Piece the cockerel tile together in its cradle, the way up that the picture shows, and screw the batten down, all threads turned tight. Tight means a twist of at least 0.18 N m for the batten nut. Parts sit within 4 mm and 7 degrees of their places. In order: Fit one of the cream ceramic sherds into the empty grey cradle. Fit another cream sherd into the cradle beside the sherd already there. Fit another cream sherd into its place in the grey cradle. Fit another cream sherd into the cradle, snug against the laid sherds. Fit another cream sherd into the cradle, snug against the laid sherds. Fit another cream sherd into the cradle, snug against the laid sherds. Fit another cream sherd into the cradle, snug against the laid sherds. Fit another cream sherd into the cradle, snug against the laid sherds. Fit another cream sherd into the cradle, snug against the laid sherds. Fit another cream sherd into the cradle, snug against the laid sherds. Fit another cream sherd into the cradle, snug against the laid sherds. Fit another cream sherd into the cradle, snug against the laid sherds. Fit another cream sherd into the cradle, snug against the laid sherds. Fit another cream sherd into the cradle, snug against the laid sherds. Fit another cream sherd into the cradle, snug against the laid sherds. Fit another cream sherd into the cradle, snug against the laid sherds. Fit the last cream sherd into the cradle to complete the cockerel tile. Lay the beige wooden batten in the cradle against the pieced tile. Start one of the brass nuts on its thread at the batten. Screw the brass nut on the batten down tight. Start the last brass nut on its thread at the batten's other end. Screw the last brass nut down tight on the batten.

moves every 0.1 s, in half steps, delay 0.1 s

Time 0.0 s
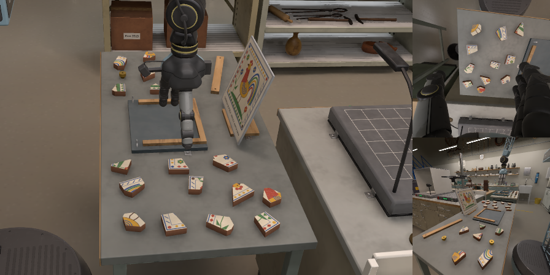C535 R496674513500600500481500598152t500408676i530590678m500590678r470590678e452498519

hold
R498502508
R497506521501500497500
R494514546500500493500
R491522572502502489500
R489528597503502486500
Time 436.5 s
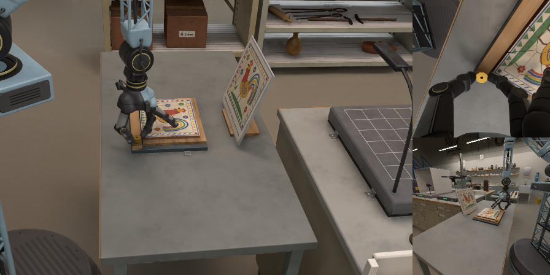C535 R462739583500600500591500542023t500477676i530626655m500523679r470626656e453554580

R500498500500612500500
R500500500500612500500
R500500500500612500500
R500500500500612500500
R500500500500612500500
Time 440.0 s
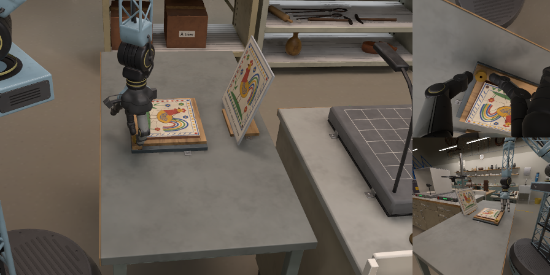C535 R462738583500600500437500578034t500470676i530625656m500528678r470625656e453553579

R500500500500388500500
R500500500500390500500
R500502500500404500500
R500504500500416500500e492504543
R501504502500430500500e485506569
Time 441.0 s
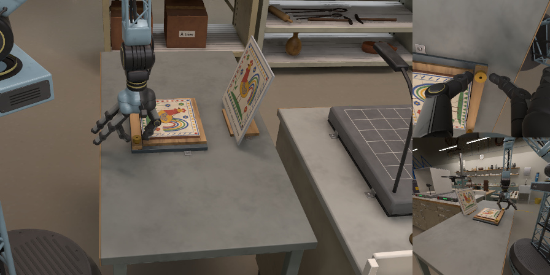C535 R462739583499600500403499474034t500470676i530625656m500528678r470625656e451554587

Rt500503500i500501499m500499500r500501499
Rt500505500m500495500
hold
hold
Rt500504499
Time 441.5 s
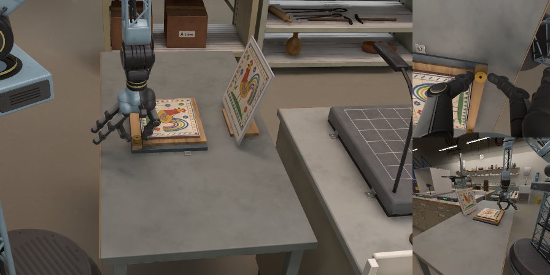C535 R462739583499600500403499474026t500474676i530626656m500523678r470626656e451554587

R500500500t500505499
Rt500506498
Rt500507498m500499500
Rt500507497m500498499
Rm500497499
hold
Rm500496499
Rt500505498m500495499
R497500499500508500500t500504499m500494499
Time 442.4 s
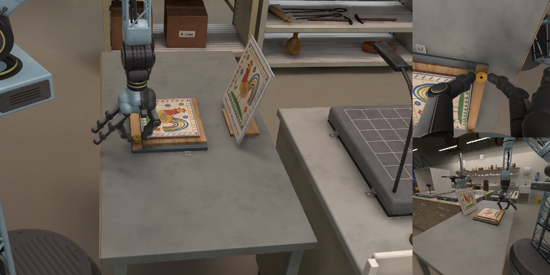C535 R463739583499600500403499474024t500476675i530626656m500523678r470626655e451554587

R497500499500548500500e504498483
R499498498500590500500e507498467
R499498498500610500500e507498470
R500500500500614500500
R498502501500614500500t500499500m500500499
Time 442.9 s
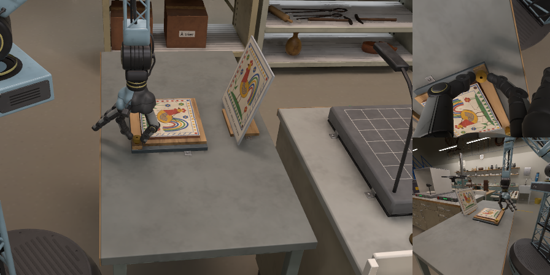C535 R463739583500600500414500551023t500476676i530626655m500522679r470626655e452554582

R498500501500614500500t500499501m500501499
R500500500500612500500t500499501m500501498
R500500500500612500500
R500500500500612500500t500501500m500498499
R500500500500612500500m500497501
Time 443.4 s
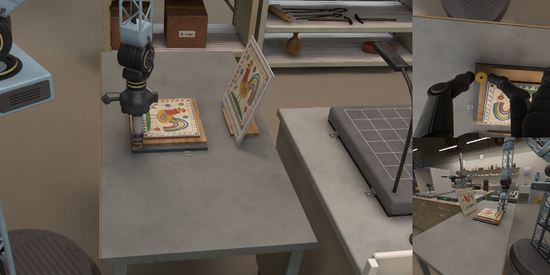C535 R463739583500600500505500600026t500474677i530626655m500524677r470626655e453554582

R500500500500612500500t500502499m500496502
R499500498500612500500t500501499m500495502
R499500498500612500500t500502499
R499500498500612500500m500494499
R500500500500612500500t500502499m500494497
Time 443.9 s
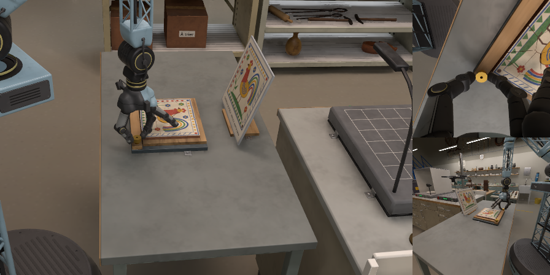C535 R463739583500600500591500542024t500475676i530626655m500523680r470626655e453554581

R500500500500612500500m500497497
R499500498500612500500m500500498
R499500498500612500500m500500497
R498500501500612500500
R501500502500612500500t500502500m500498498
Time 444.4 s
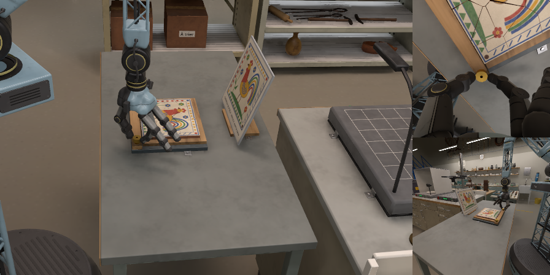C535 R462739583500600500580500440025t500476675i530626655m500524677r470626655e453554580

R500498500500612500500
R500498500500612500500
R500500500500612500500
R503502501500604500500
R502500499500564500500
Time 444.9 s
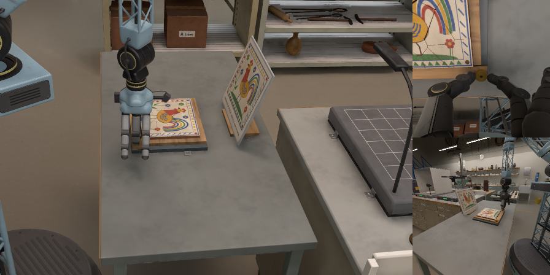C535 R462739583499600500487500401024t500475676i530626655m500523676r470626655e453554579

R500500500t500499500m500499502
Rt500500499m500496502
R500500500500498500500m500493502
Rt500501500m500495501
R500498500500498500500t500501500m500499499
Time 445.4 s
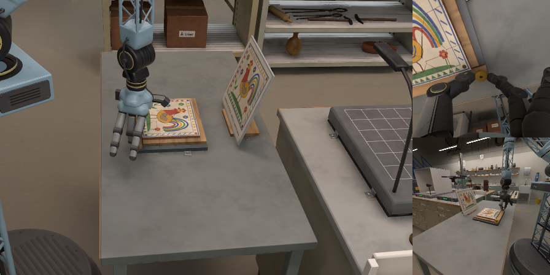C535 R462739583500600500477500403024t500474676i530626655m500522680r470626655e453554579

R500498500500488500500t500500501m500502498
R501496502500450500500m500502498
R498494501500410500500t500499500m500502499
R498496501500394500500t500498500m500502500
R500500500500390500500t500496500m500504500
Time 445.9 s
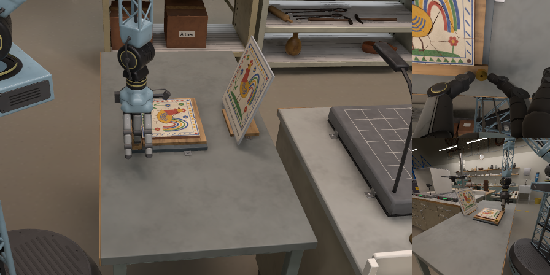C535 R462738583500600500534500406028t500473676i530626655m500525678r470626655e452553580

R502500499500390500500
R499502498500392500500i500499501m500502500r500499501
R499510498500392500500
R500516500500400500500
R501512502500438500500
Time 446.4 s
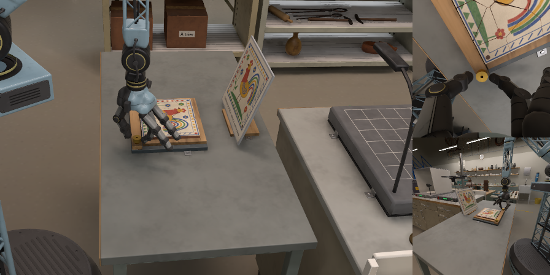C535 R462740583500600500598500481034t500470676i530625656m500528678r470625656e454555581

R500504500t500500499
hold
hold
Rt500502500m500499500
Rt500505500m500495500
hold
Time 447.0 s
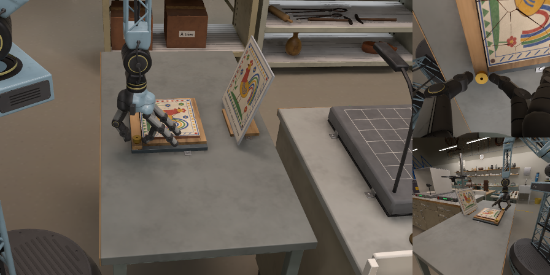C535 R462740583500600500599500490033t500471676i530625656m500527678r470625656e454555581

Rt500505500m500495500
Rt500505500m500500501
Rm500501500
Rt500504499i500498501m500491497r500499501
Rt500513495i500494505m500475490r500494505
Rt500523490i500493506m500462482r500493506
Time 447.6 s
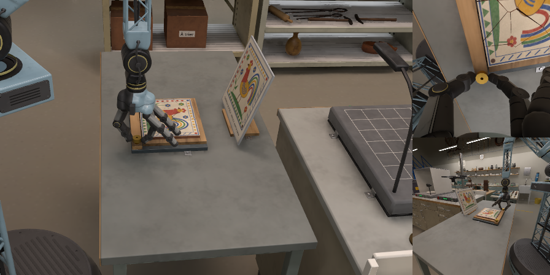C535 R462740583500600500599500489023t500477676i530624658m500523678r470624657e454555581

Rt500525488i500492506m500460479r500492506
Rt500526488i500492506m500460479r500492506
Ri500492506r500492506
Ri500492505r500492505
Ri500492505r500492505
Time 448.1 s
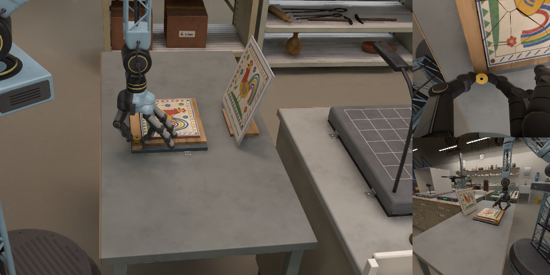C535 R462740583500600500599500489020t500478675i530612667m500521677r470612666e454556581

Ri500492505r500492505
R500498500500506500500i500492505r500492505
R500498500500536500500i500492504r500492505
R500498500500568500500i500492504r500491504
R500498500500584500500
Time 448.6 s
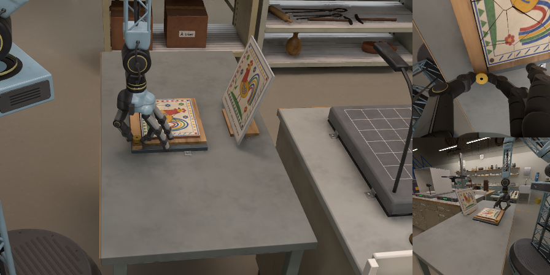C535 R462740583500600500596500471020t500478675i530599674m500521677r470600674e455556581

R500498500500582500500
R500498500500550500500
R499498498500516500500
hold
hold
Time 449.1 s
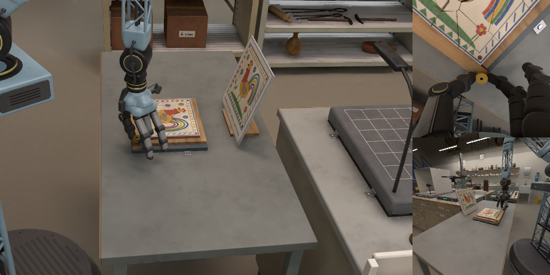C535 R462740583500600499572500430020t500478675i530596676m500521677r470595676e455556581

R500498500501528502500
R500498500501552502500
R499498498500538500500
R499498498500514500500
hold
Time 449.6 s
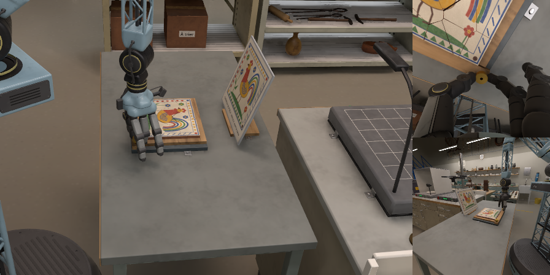C535 R463740583500600500552500414020t500478675i530595676m500521677r470595676e455556580

hold
R499498498500528500500
R499498498500552500500
R499498498500538500500
hold
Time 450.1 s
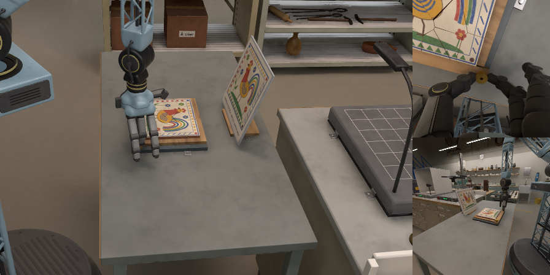C535 R463740583499600500530500405020t500478675i530595676m500521677r470595676e455556580

R499498498500502500500
hold
hold
R499492498500496500500t500514495m500479492
R499484498500488500500t500499500m500499500
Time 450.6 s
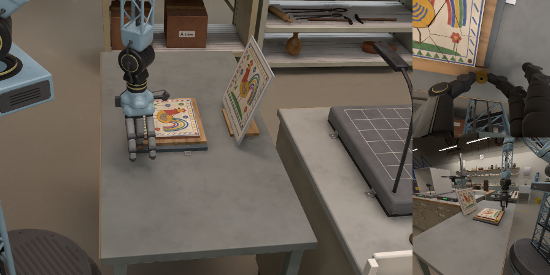C535 R463740583499600500527500404020t500478675i530595676m500521677r470595676e455555580

R497484499502448499500m500501500
R500486500502406499500
R500494500500388500500t500500499m500500499
R499500503500386500500t500499500i500502499r500502499
R498500501500386500500t500495500i500504498m500504500r500504498
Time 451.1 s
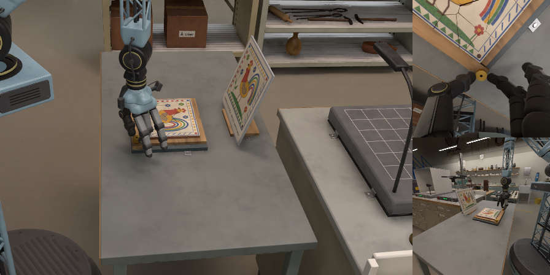C535 R462738583500600500583500445024t500476675i530595676m500523678r470595676e452553580

R499500498500386500500t500494500i500515491m500505500r500516492
R500500500500388500500i500517490r500520489
R500500500500388500500t500497500i500516490m500502500r500516490
R500500500500388500500i500512492r500514490
R500500500500388500500i500510492r500510492
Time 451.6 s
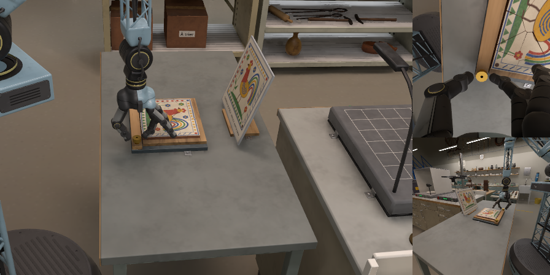C535 R462738583500600500588500548034t500470675i530614665m500528678r470615665e452553580

R502500499500388500500i500508494
R501500497500388500500r500502498
R499500498500388500500i500503498r500504496
R500500500500388500500
R500504500500386500500
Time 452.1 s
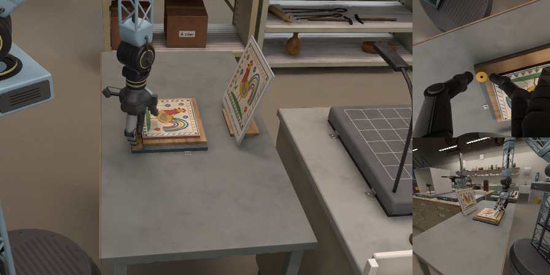C535 R462738583500600500498500600035t500470675i530624657m500528678r470622660e452553580

R500506500500394500500i500501499
R500504500500436500500
R500502500500480500500
hold
hold
